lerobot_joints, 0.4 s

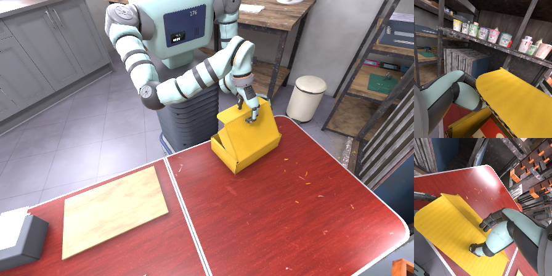R joints 70 21 -39 93 93 -137 111, 529 -20 185, -31 0 -95, 95 1 -31, 39, tips 13 13 104, 17 65 105, 3 65 105. L joints 20 3 -33 109 -24 -91 156, 534 96 113, 84 -28 -47, -32 -95 0, 0, tips 12 -31 104, 18 -44 105, 3 -43 105. Torso joints 185. Base. Camera 893 -396 636, -57 34 -75, 55 83 -5
{"right_j1.pos": 70.2, "right_j2.pos": 21.5, "right_j3.pos": -39.1, "right_j4.pos": 92.7, "right_j5.pos": 92.9, "right_j6.pos": -137.3, "right_j7.pos": 110.8, "right_grip.pos": 49, "right_thumb_x.pos": 12.5, "right_thumb_y.pos": 13.4, "right_thumb_z.pos": 104.2, "right_index_x.pos": 17.4, "right_index_y.pos": 65.1, "right_index_z.pos": 105.3, "right_middle_x.pos": 3.2, "right_middle_y.pos": 65.4, "right_middle_z.pos": 104.8, "left_j1.pos": 19.9, "left_j2.pos": 3.2, "left_j3.pos": -33.1, "left_j4.pos": 109.0, "left_j5.pos": -24.3, "left_j6.pos": -90.9, "left_j7.pos": 156.4, "left_grip.pos": 0, "left_thumb_x.pos": 12.4, "left_thumb_y.pos": -30.7, "left_thumb_z.pos": 104.2, "left_index_x.pos": 17.7, "left_index_y.pos": -44.1, "left_index_z.pos": 105.3, "left_middle_x.pos": 3.2, "left_middle_y.pos": -43.0, "left_middle_z.pos": 105.4, "t1.pos": 184.9, "forward.pos": 0.0, "left.pos": 0.0, "turn_left.pos": 0.0}

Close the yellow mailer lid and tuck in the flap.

{"right_j1.pos": 68.8, "right_j2.pos": 22.0, "right_j3.pos": -39.8, "right_j4.pos": 95.9, "right_j5.pos": 89.7, "right_j6.pos": -136.6, "right_j7.pos": 111.3, "right_grip.pos": 49, "right_thumb_x.pos": 12.6, "right_thumb_y.pos": 13.5, "right_thumb_z.pos": 104.3, "right_index_x.pos": 17.5, "right_index_y.pos": 65.8, "right_index_z.pos": 105.1, "right_middle_x.pos": 3.2, "right_middle_y.pos": 65.4, "right_middle_z.pos": 105.8, "left_j1.pos": 19.8, "left_j2.pos": 3.1, "left_j3.pos": -33.2, "left_j4.pos": 109.1, "left_j5.pos": -24.4, "left_j6.pos": -91.0, "left_j7.pos": 156.3, "left_grip.pos": 9, "left_thumb_x.pos": 12.5, "left_thumb_y.pos": -26.7, "left_thumb_z.pos": 104.4, "left_index_x.pos": 17.7, "left_index_y.pos": -48.1, "left_index_z.pos": 105.4, "left_middle_x.pos": 3.2, "left_middle_y.pos": -47.1, "left_middle_z.pos": 105.6, "t1.pos": 184.8, "forward.pos": 0.0, "left.pos": 0.0, "turn_left.pos": 0.0}
